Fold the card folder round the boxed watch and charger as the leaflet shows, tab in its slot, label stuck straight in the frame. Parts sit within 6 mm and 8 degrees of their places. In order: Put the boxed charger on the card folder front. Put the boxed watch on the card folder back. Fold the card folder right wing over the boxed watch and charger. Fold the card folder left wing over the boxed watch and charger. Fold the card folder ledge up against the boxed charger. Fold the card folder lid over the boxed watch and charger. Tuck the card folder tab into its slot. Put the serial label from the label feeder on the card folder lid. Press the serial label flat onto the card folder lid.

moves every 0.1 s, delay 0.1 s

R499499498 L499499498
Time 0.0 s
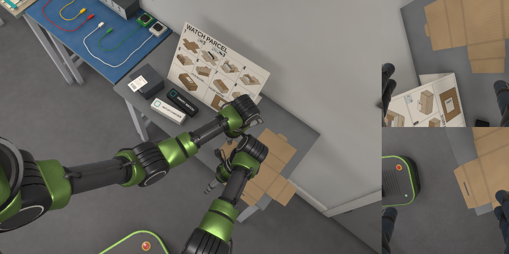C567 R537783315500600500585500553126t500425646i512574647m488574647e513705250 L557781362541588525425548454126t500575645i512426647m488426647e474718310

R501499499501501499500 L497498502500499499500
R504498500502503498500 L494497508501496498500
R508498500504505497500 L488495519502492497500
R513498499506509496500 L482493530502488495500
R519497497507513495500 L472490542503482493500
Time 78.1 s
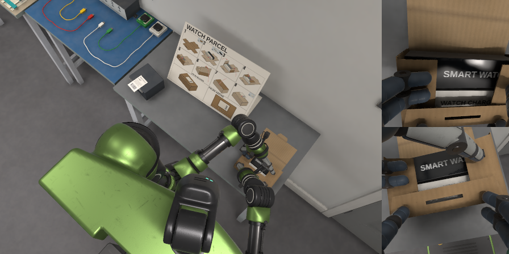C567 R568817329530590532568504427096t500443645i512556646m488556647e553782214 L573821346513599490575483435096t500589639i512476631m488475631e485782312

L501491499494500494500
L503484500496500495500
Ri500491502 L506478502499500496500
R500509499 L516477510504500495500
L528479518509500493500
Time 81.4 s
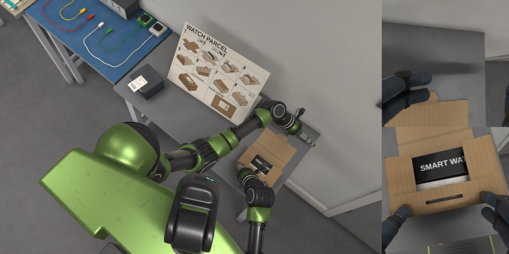C567 R568817329529590532568504427096t500443646i512556646m488556647e553782214 L619822377540591514569481430096t500589639i512476631m488475631e514767333

L501522502
L501526503
Ri500487502 L500524502
L500519500
L498512498
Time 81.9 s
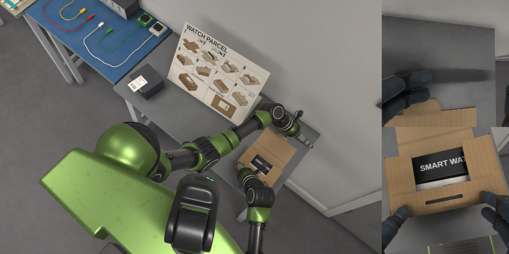C567 R568817329529590532568504427095t500443645i512556646m488556647e553782214 L620830378540591514569481430096t500589639i512476631m488475631e516765334

Rt500504501 L496507495
L494504494
L493504492
L494503493
hold
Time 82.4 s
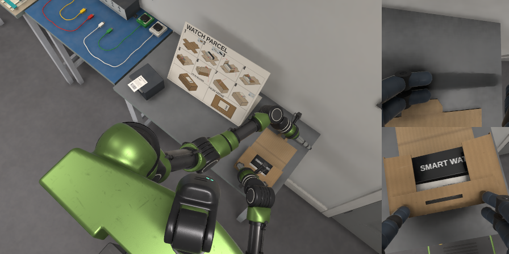C567 R568817329529590532568504427095t500443645i512556646m488556647e553782214 L618832377540591515569481430096t500589639i512476631m488476630e515767333

L496500496
Ri500486503 L496497496
L495494495
L494492494
L492492491
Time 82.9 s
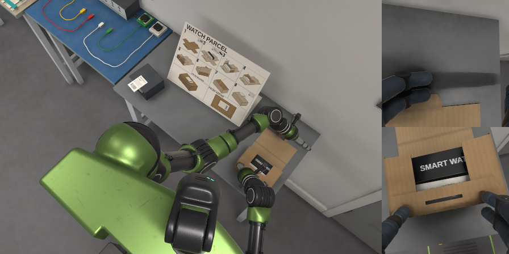C567 R568817329530590532568504427095t500443645i512556647m488556647e553782214 L618830376540590515569481430096t500589639i512476631m488475632e513768332

L489495489
L488499487
L487504486
L489509487
L491513490
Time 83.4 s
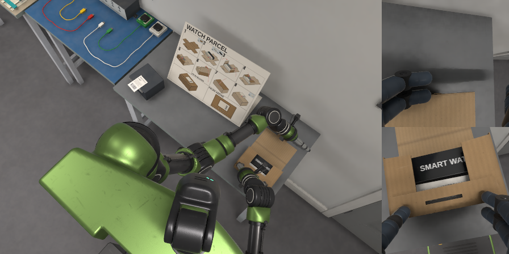C567 R568817329530590532568504427095t500444646i512556647m488556647e553782214 L615827373540591515569481430095t500589639i512476631m488477629e509771328

Ri500486501 L495514493
L497513496
L500510499
L501505500
L501498501
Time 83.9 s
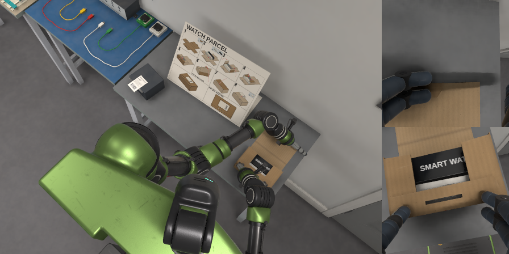C567 R568817329530590532568504427095t500444646i512556647m488556647e553782214 L613831370539591514569481430095t500589639i512476631m488476630e508772327

L501493504
L500488510
L498486518
L493488525
L489491530
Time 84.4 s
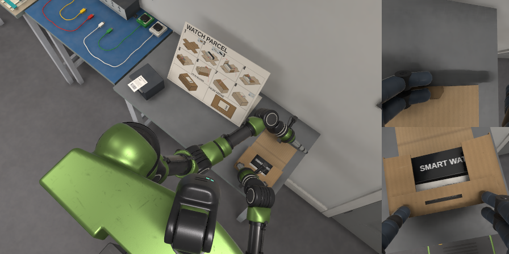C567 R568817329530590532568504427095t500443646i512555647m488556647e553782214 L613828374540591514569481430096t500589639i512476631m488475631e509771329

L485498528
Rt500503500 L485504524
L488506515
hold
Rt500503501 L497501503
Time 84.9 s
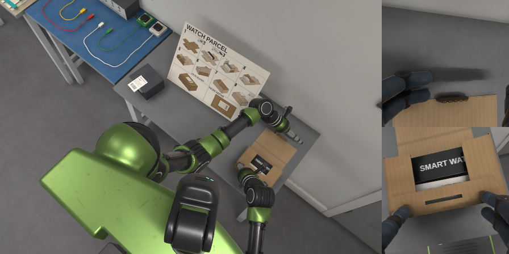C567 R568817329530590532568504427095t500443645i512556647m488556647e553782214 L608828383540591514569481430096t500589639i512476631m488475631e508770333

hold
hold
hold
L499505499
L498510499
Ri500487501 L498513498
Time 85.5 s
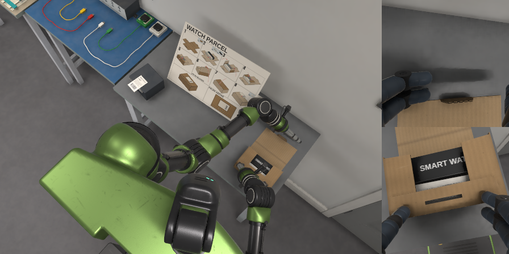C567 R568817329530590532568504427095t500443646i512555647m488556647e553782213 L607828383540591514569481430096t500589639i512476631m488475631e508770333

L497513497
L496509495
L495505494
Ri500487502 L494504493
L493503493
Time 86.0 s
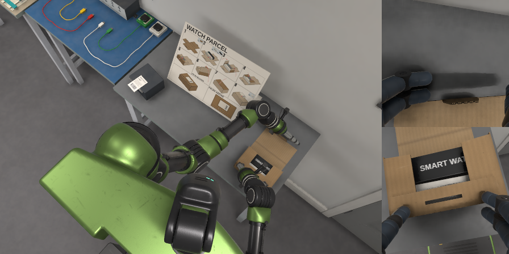C567 R568817329529590532568504427095t500443646i512556646m488556647e553782213 L607831382540591514569481430096t500589639i512476631m488476630e506771332

L494503494
hold
Rt500503500 L497501496
L498500497
L498497497
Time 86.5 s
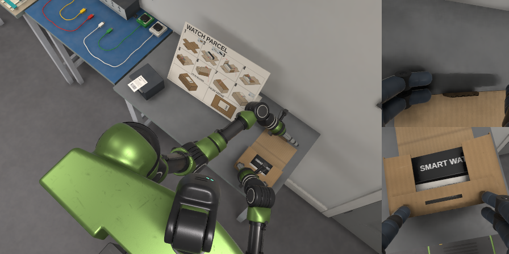C567 R568817329529590532568504427095t500444645i512556646m488556647e553782214 L605831381540591515569481430096t500589639i512476631m488476631e505772331

L497493497
L496488497
L495484496
L493481494
L492478491
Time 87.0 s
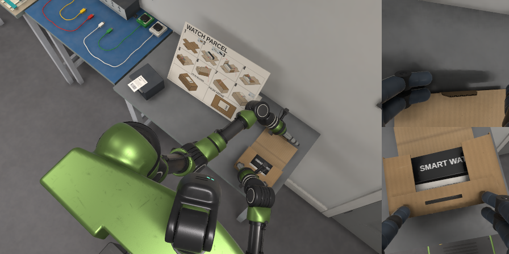C567 R568817329529590532568504427095t500443645i512556646m488556647e553782213 L605827380540590515569481430096t500589639i512476631m488475632e504773330

L490478488
Ri500487503 L489479487
Rt500502501 L491484490
L496489496
Ri500487502 L504495505499499502500
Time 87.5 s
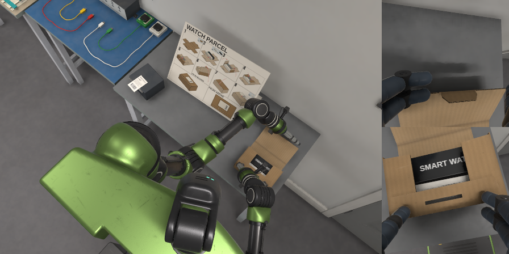C567 R568817329530590532568503427095t500444645i512555647m488556647e553782214 L603819378540590515569481430096t500589639i512476631m488475631e502775327

L510499513500499503500
L510501516501499511500
L507502516501498520500
L504502515502497528500
L501503514502496533500
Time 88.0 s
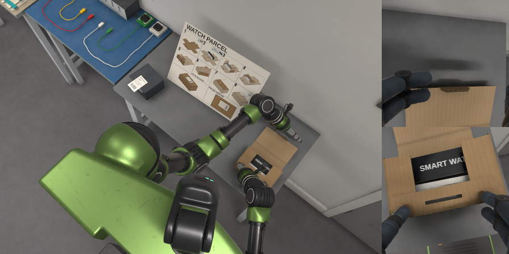C567 R568817329530590532568504427095t500444646i512555647m488556647e553782214 L605819382528595515572490431096t500589639i512476631m488475631e511768333

Ri500487501 L499502512502496532500
L498501509502496528500
L498500506502497519500
hold
Ri500488501
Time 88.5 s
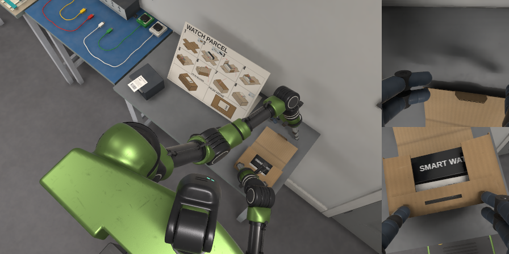C567 R568817328529590532568504427095t500443646i512555647m488556647e553782213 L604820386491598518573519434096t500589639i512476631m488475631e526756339

hold
hold
L499500500
L499501500
Rt500502500i500488502 L498505499498500502500
L498509498496499504500
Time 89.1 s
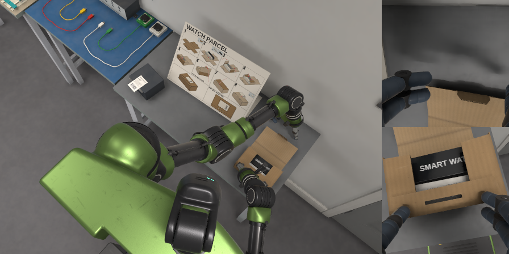C567 R568817329529590532568504427095t500443646i512555646m488556647e553782213 L604820386489598519573521435096t500589639i512476631m488475631e526756340

L497514498493498507500
L496518496492497509500
L495515495493497508500
L494510494495498505500
L493504493
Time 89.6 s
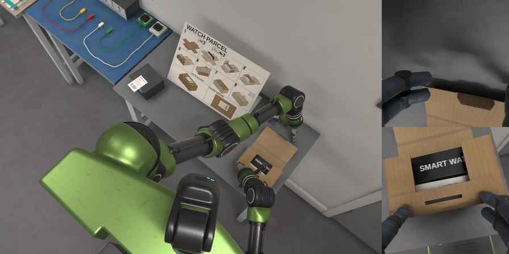C567 R568817329529590532568504427095t500443645i512555646m488556647e553782213 L602826385479597510573522435096t500589639i512476631m488475631e532748344

L492499492499500501500
L493494493499502501500
L495489494499503501500
L495484495499504501500
L494480493499505501500t500500499
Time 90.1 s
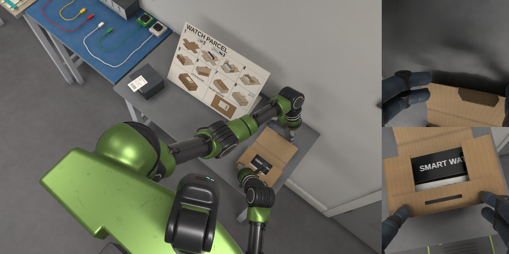C567 R568817329529590532568504427095t500443645i512555646m488556647e553782213 L600824383478597508572522434096t500589639i512476631m488475631e530752342

L492478490499508502500
Ri500489503 L490479487498511502500
L487487483499515503500
L485497480501516503500
Ri500489502 L484511479503515502500
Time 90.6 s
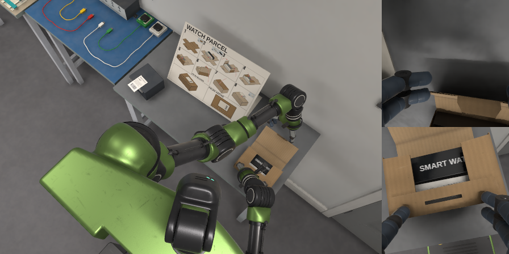C567 R568817329530590532568503427095t500443645i512555647m488556647e553782214 L597816379477597510563522426097t500589638i512476631m488475631e526756338

Rt500502501 L485519480505512500500
L486521483506507500500
L487520485506503501500
L489514488504500501500
Ri500490501 L490507490503498501500
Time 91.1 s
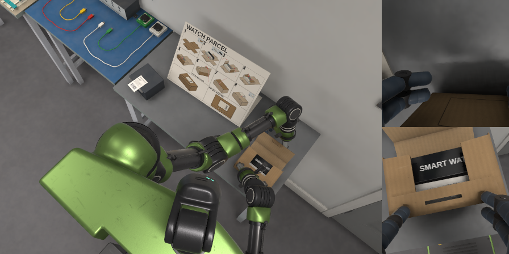C567 R568817329530590532568504427095t500443646i512555647m488556647e553782214 L592823372478596518554528420097t500589638i512476631m488475631e520764331

L492501491502496500500
L492497491502496500500
L491495490502495500500
Rt500502500 L491493490503496501500
L490493489503495501500
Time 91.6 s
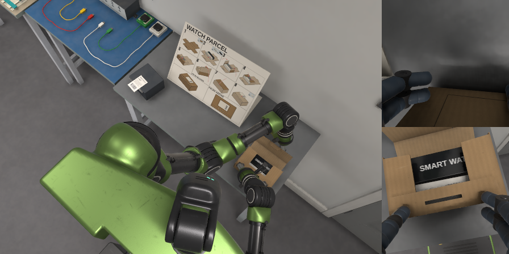C567 R568817329529590532568504427095t500443646i512555647m488556647e553782213 L589823369477595520559530426095t500588638i512476631m488475631e516768328

L489493488503495501500
L488493487503495502500
L488493487504496503500
L488492486505496504500
L488492485506496505500
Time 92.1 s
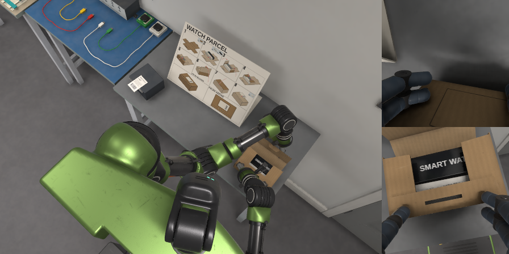C567 R568817329529590532568504427095t500443645i512555646m488556647e553782213 L586818366475594522567534434096t500588638i512476631m488475631e513771324

L487493485506496505500
L488494486506495504500
L489494487504493502500
L488496487503492499500t500499501
L488498487502491497500
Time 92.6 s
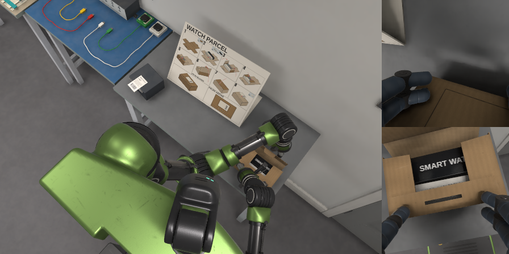C567 R568817329530590532568504427095t500443645i512555646m488556647e553782214 L582816361469591526571540443097t500589638i512476631m488475631e509774320

Ri500491502 L488499488502490496500m500501500
L489501489501490495500
L490502490500490493500
L490503490499490492500
L490503491498490492500
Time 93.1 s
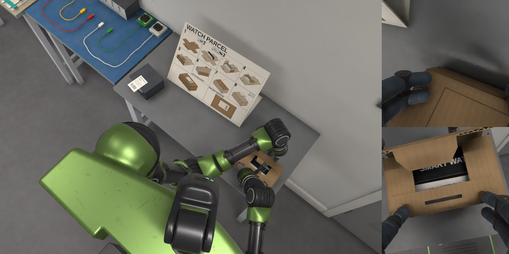C567 R568817329530590532568504427095t500443645i512555647m488556647e553782214 L578816356472593524581536453096t500588639i512476631m488475631e502777316

L492503492498491493500
L493503494498493494500
hold
hold
L499501499
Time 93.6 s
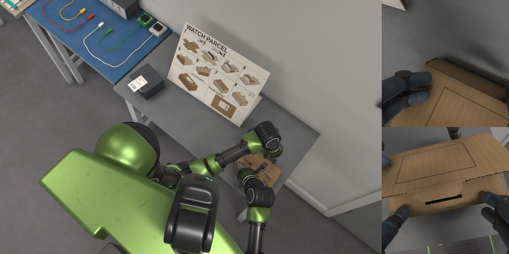C567 R568817329530590532568504427095t500443645i512555647m488556647e553782214 L575817353478596519588528461095t500588639i512476631m488475631e496779314

hold
hold
hold
L499501500499501500500
R499509498
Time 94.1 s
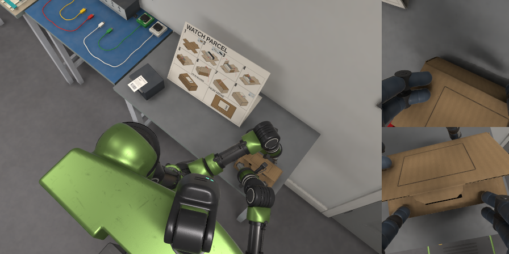C567 R568817329530590532568504427095t500443645i512555647m488556647e553782214 L575817353478596519588528461095t500588639i512476631m488475631e496779314

R498509497 L498502499498502499500
R497509497 L498503499497502498500
R497509496 L498504498497501497500
R496509496 L498503498497499496500
R496509496 L498503498498499496500
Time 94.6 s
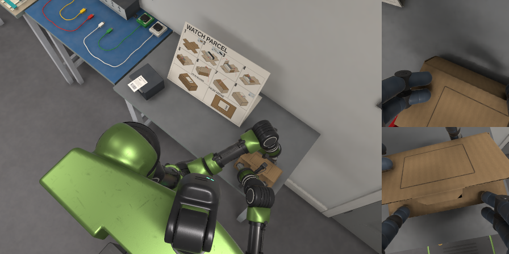C567 R568817328530590532568504427095t500443645i512555647m488556647e553782213 L575818353480597516588525459095t500588639i512476631m488476631e495780314

R496509496 L498502499498499497500
Ri500492501 L499502499499499498500
L499501500
hold
hold
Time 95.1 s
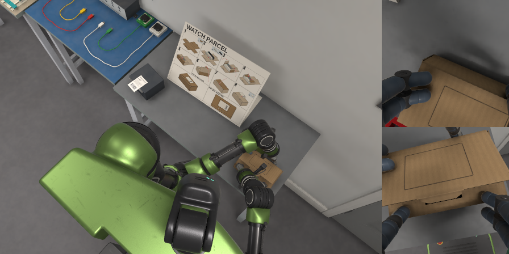C567 R568817328530590533568504427095t500443645i512555646m488556647e553782212 L574818352483598514589521459095t500588639i512476631m488476631e493780314

hold
hold
Rt500502501i500492502
R498509497
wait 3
R498509498t500502500
hold
hold
R498509498 L500501500
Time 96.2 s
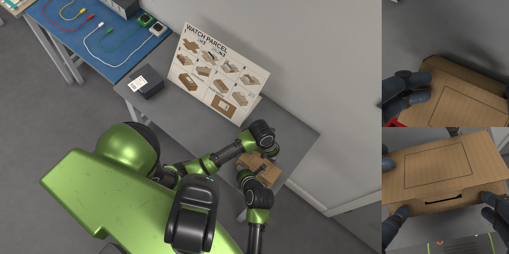C567 R567817328530590533568504427095t500443646i512555647m488556647e553782212 L574818352483598514589521459095t500588639i512476631m488476631e493780314

L500502500499500499500
L499502500499500498500
L499503499498499497500
Ri500493502 L498503499498498497500
L498503499498498497500
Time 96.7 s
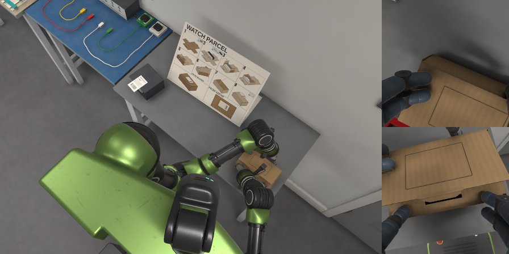C567 R567817328530590533568504427095t500443646i512555647m488556647e553782212 L574819352485598512590518460095t500588639i512476631m488476631e492780313

hold
hold
L500501500
L500501500
hold
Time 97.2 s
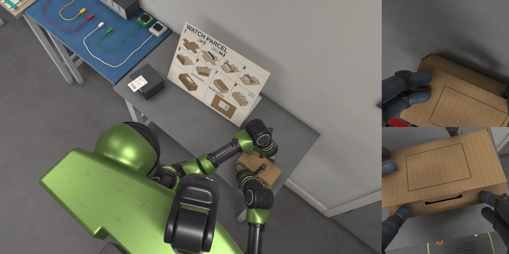C567 R567817328530590532568504427095t500444646i512555647m488556647e553782212 L574819352487599511590516461095t500588639i512476631m488476631e491781313

hold
Ri500493501
R499509499 L499501499500499499500
R500509500t500501500 L499501499500498499500
L498501498500497499500
R500508500502500500500 L498501498501497500500
R500507500504499498500 L498501498501497500500
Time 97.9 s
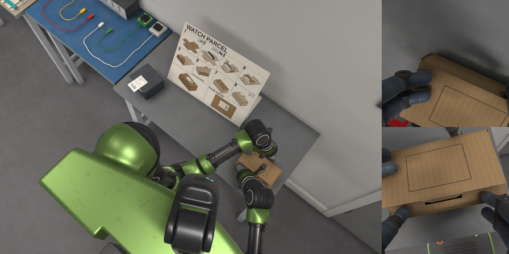C567 R567817328530590532568504427095t500443645i512555646m488556647e553782212 L574819352487599511591516463095t500588639i512476631m488476631e491781313

R499505499507499496500 L499501498501497500500
R499504498510499494500 L499500498501497499500
R499502498511499492500 L498500498501496499500
R499501498512499492500 L498500497500496499500
R499501499512499492500i500494502 L497501497500495500500
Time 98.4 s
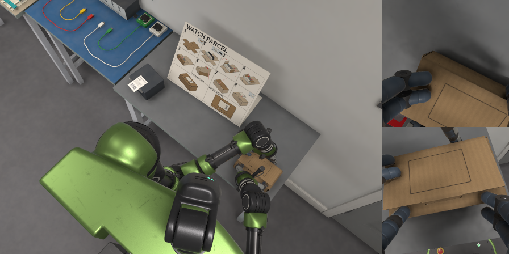C567 R568817328537583542569505428094t500444645i512554647m488556647e553780206 L573819351487599511593516467095t500588639i512476631m488476631e489781312

R498501499511499492500 L496501496500494499500
R498501499511500492500i500496501 L496502495501493499500
R498501499510500493500 L496502495501493498500
R499501499508500495500i500497500 L497504496499494497500
Ri500498500 L497505497498496496500
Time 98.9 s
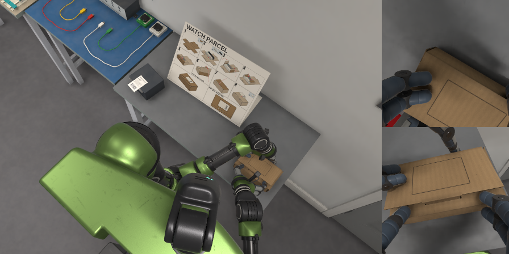C567 R568817328546572552570507429093t500444646i512553648m488556647e555778199 L572819350488599511596515474095t500588639i512476631m488477630e487782310

R499500500503499499500i500499500 L497507498497498496500
Rt500499500 L497507498496499495500
R500499501i500499500 L498508498496499495500
Ri500500499 L498508498496499495500
R501499503 L498509498497499496500
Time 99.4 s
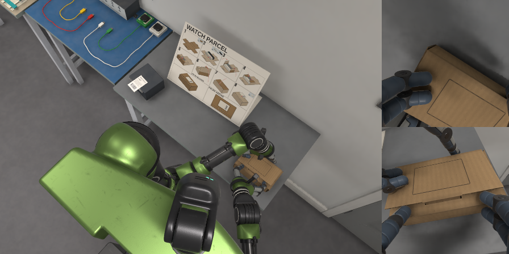C567 R568817328547570554571507430093t500445646i512553647m488556647e555778199 L572820350493600506597508476094t500588639i512476630m488478628e485782310

R502498503t500498500i500501500 L498510498497500496500
R502498503i500502500
Rt500497500i500502500
R501498502i500503500 L499509497500500500500
R500497501t500496500 L499507497502499503500
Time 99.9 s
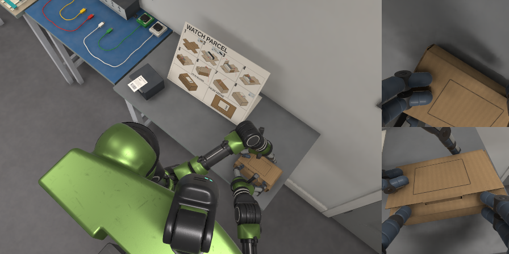C567 R568817328546570554572507430092t500445646i512554647m488556647e555778199 L572820350496600503597504476093t500588639i512477629m488478627e484782310

R499497499t500496499 L500504497505499505500
R497496497t500495499 L500502497506500507500
R496496496 L500499497507500508500
R495496496 L499498497507500507500
Rt500501500i500499500 L499496498506499505500
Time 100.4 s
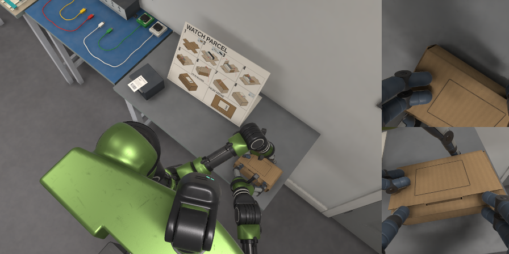C567 R567816327546570555571508430097t500441645i512556647m488556647e556778198 L572820349488599509596514477094t500588639i512476631m488478629e487782310

R498499497
Rt500502500
hold
Rt500501500
hold
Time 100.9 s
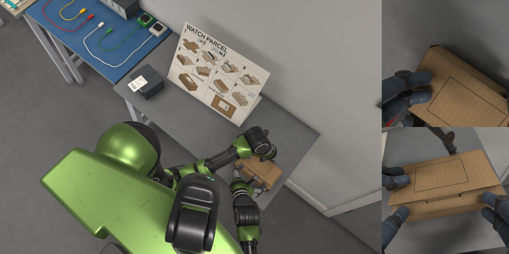C567 R567816326546569555571508430095t500443645i512555647m488556647e556777197 L572819349485598513596518478094t500588639i512476631m488477630e488782310

hold
R499500500 L499502500498501498500
R500501501 L499504500496501496500
R501501502 L498506500495500494500
R501501503 L498508500494500492500
R501501503 L498508500493500492500
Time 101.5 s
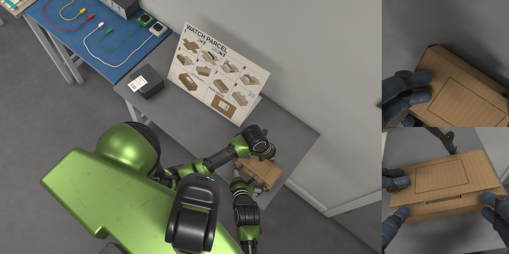C567 R567816327546570555571508430095t500443645i512555647m488556647e556778198 L572820349490599508597512477094t500588639i512476631m488477630e486782310

R502501502 L498508500493500492500
R502501502 L498509499494500493500
R503501503 L498510499496500494500
R503500503 L499509499497500495500
R503500504 L499509499
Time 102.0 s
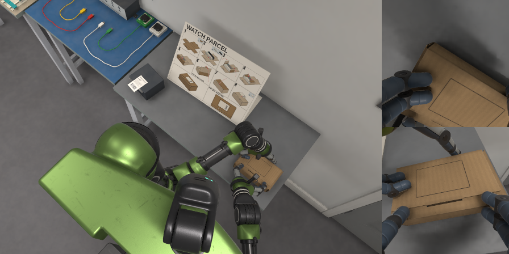C567 R568817328547570554570508429095t500443645i512555647m488556647e555778199 L572821349498600502597502477093t500588639i512477628m488478628e483782309

R503500504m500499500 L500509499498500498500
L500509499499500500500
R501500501 L500506499501500503500
R499499500 L500504499504500505500
R497499498 L500501498506500507500
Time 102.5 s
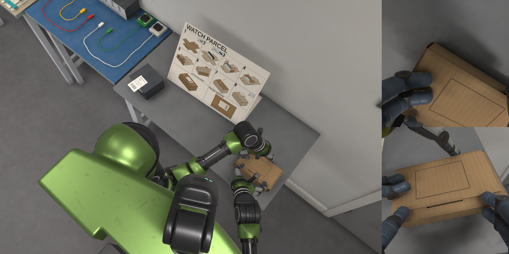C567 R568817328547570554570508429095t500443645i512555647m488556646e555778199 L572821349497600502597504477093t500588639i512477628m488479628e484782310

R496498496m500498501 L500498498507500508500
R495498495 L500496498507501509500
R495498494 L500495498507501508500i500500501m500498502
Rm500501500 Lm500499501
L499497499503500503500m500499500
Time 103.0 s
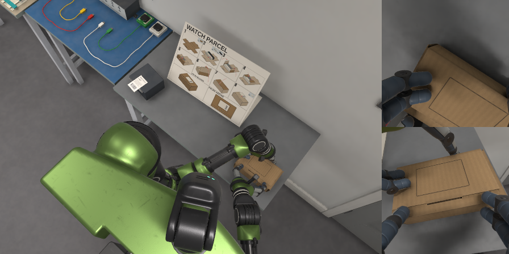C567 R567816327547570555571508430095t500443645i512555647m488555647e556778197 L572820349487598511596516478095t500589638i512476631m488476631e487782310

L499498499
hold
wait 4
R498499499 L498500499
hold
hold
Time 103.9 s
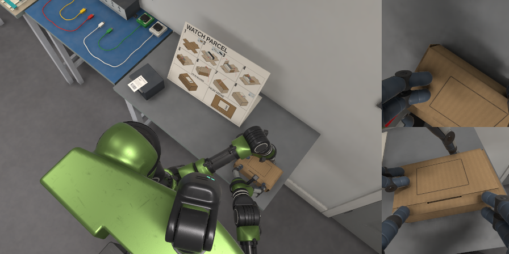C567 R567816326546570555571508430095t500443645i512555647m488556647e556777197 L572819349485598512596517478096t500589638i512477631m488476631e487782310

hold
hold
R499499499 L500499501
R500498498 L501497502
R502498495500498501500 L502492504
R505497491500496502500 L503487504500501499500
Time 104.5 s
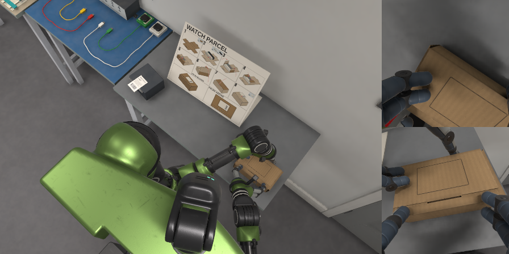C567 R567816326546570555571508431095t500443645i512555647m488556647e556777197 L572818350485598512596517478095t500588639i512477631m488476631e488782310

R509497487500492503500 L499483504498504496500
R512497483501490504500 L494483503495508492500
R515497482501488505500 L487488502490514487500
R516497482501487506500 L481494502486519482500
R517498486502487506500 L477499503484523478500
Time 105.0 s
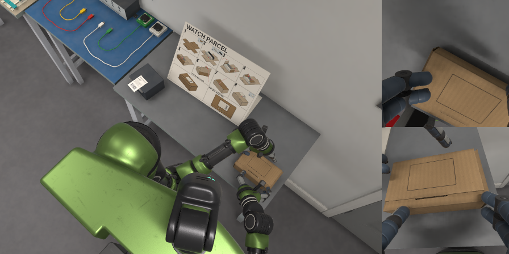C567 R572815320535572560579512440095t500443645i512555647m488556647e546775192 L570814351498600505594504465095t500588639i512477631m488476631e484782310

R517500490503488506500 L476502504483524476500
R517504496504489506500 L477504504483524476500
R518506502505491506500 L479507503484521477500
R518508506505492505500 L485514503488516482500
R516508508505493505500 L490520502491510488500
